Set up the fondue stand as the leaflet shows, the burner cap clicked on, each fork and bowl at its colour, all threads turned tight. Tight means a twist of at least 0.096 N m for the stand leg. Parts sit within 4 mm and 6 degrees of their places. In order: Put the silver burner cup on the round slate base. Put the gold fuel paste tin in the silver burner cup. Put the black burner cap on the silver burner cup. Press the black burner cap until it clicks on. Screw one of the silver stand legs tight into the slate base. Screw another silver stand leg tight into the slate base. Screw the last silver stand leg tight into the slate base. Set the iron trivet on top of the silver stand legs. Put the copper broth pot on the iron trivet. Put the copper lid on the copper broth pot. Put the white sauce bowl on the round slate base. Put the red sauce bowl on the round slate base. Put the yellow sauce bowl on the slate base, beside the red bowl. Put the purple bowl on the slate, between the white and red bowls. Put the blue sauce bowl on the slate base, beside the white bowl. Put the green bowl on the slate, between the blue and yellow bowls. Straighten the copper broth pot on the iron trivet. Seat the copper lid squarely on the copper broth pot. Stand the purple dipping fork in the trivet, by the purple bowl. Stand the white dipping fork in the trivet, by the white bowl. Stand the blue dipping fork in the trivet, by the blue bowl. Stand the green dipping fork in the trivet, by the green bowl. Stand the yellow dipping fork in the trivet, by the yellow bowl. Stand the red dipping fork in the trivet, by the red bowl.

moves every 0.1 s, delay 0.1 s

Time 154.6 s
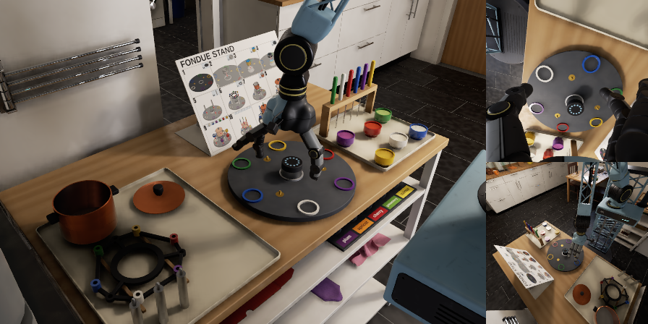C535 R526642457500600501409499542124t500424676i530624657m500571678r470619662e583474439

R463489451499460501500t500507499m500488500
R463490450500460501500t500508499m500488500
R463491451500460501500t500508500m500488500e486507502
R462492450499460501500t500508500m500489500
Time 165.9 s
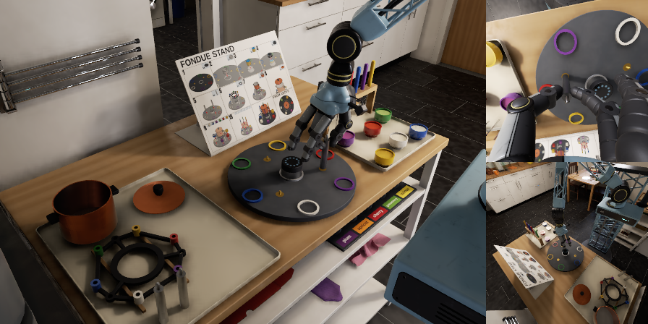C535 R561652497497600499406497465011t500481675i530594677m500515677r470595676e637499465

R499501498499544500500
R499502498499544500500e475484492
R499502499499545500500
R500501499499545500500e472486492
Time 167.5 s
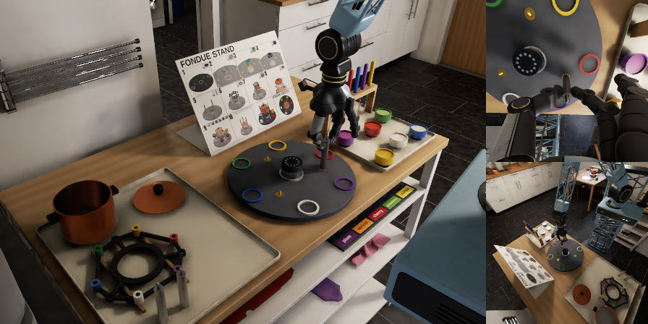C535 R561651498503600502586497551011t500482675i530594677m500516677r470595676e588481449

R504502499500558499500e477501493
R504502498500558500500
R504501498500558500500
R503501498500557499500m500472486
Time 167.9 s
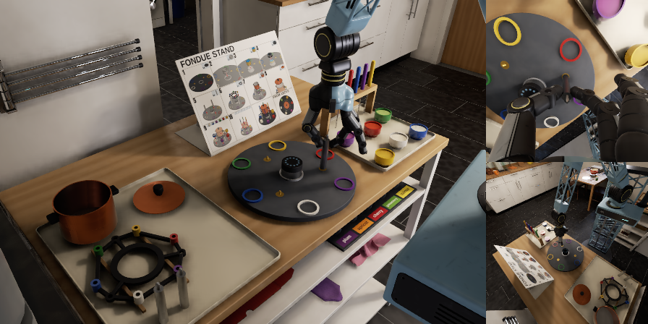C535 R561651498503600499594497467011t500481675i530594677m500515677r470595676e578481446

R503501498500557499500e479503494
R503501498500552500500
R503501498499531500500t500519492m500473487
R503501498499511500500
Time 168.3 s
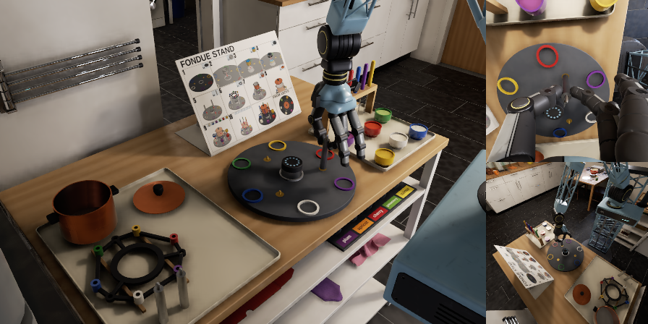C535 R561651497501600497544497410011t500480675i530594677m500515677r470595676e571482444

hold
R502501499500500499500
Rm500474487
hold
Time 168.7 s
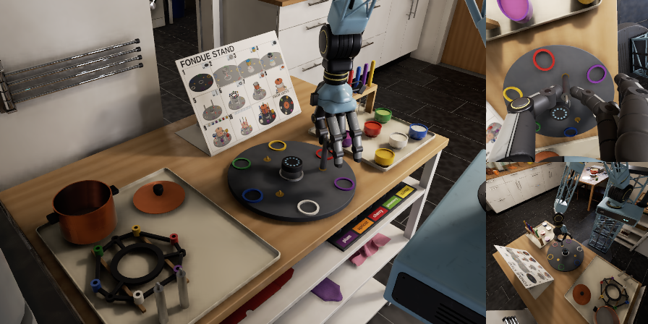C535 R561651497501600497540496409011t500481675i530594677m500515677r470595676e571482444

R503502499t500514495m500481492
Rt500504499m500494498
Rt500499500m500501500e496501499
hold
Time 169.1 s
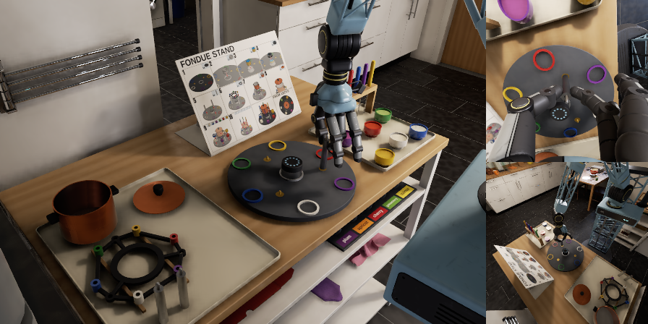C535 R561651497501600497540496409013t500479676i530594677m500515677r470595676e570482443

R501501499500494500500t500500499m500501500e496501499
R500500499500473500500t500500499m500501500
R500500499501454501500t500498499m500504500
R499500500501445501500t500497499
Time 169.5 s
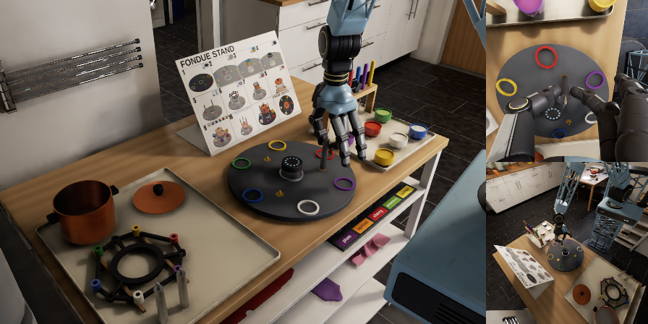C535 R562652497502600498571497429017t500476676i530594677m500517677r470595676e572482444

R499500500500443501500e527498509
R498500500500443501500
R500499501500443502500
R499499500500443502500t500500501i500515492m500502501r500514493
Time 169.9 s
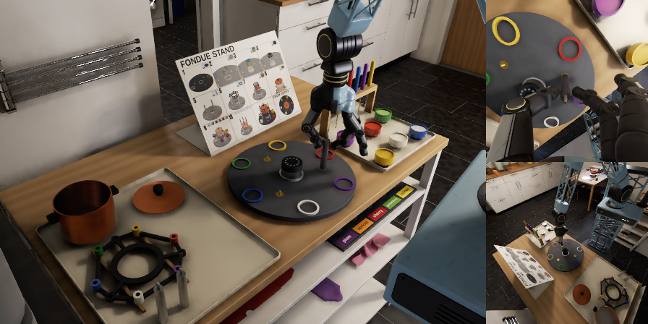C535 R561652497502600500600498509022t500474675i530594677m500520677r470595676e584481448

R499500500500443502500i500520489m500503501r500517491e532502513
R499500500500444501500i500524485m500503501r500517490
R499500500500444501500i500516489r500516489
R498500499500445500500i500511491m500502500r500514490e530506511
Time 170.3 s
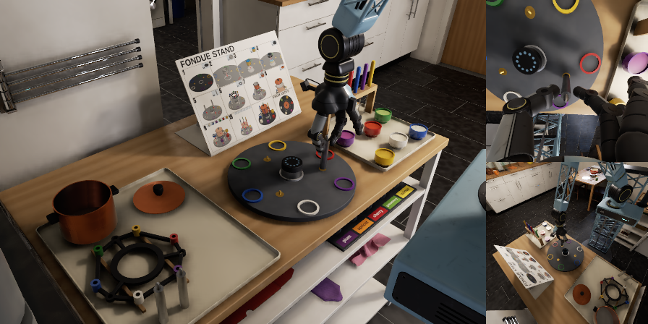C535 R561652498500600500557500582025t500474676i530618663m500522678r470614666e596482452

R499500499500446500500i500506495r500510492
R500500499500448500500i500504496m500501500r500505496
R500500499500449500500r500502498
R499500498500449500500r500504496
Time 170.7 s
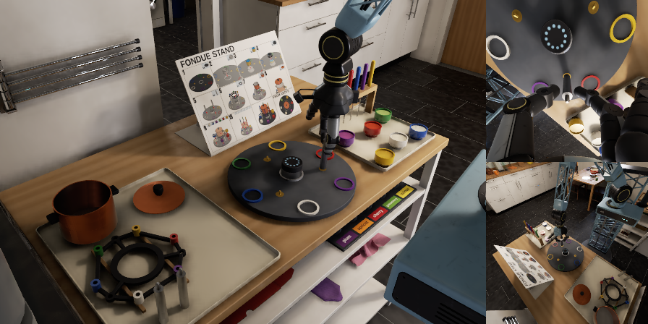C535 R561652497500600501479499598026t500474676i530624658m500523678r470622660e607485456

R500500498500449500500r500503497e530511511
R501500499500450500500r500504497
R501500500500451501500r500504496
R500500499500451500500r500503497
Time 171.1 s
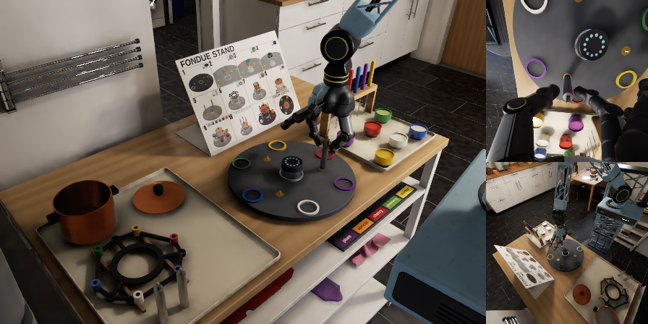C535 R561652497500600501417500556026t500474676i530624657m500523678r470624658e619490461

R500500499500452500500r500501499e525514509
R500500499500453500500
R501500500500454500500
R501500500500455500500e524516508
